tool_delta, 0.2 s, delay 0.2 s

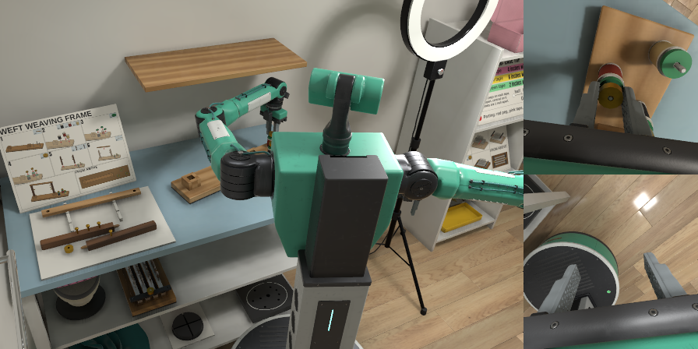R 581 1145 1413, 0 100 0, 100 0 -9, 76. L 99 1053 1780, 0 100 0, 72 0 -70, 27. Base. Camera 1151, 3 58 81, 100 -5 0

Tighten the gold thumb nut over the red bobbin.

R500500500 L499500500500500569473 B500500500
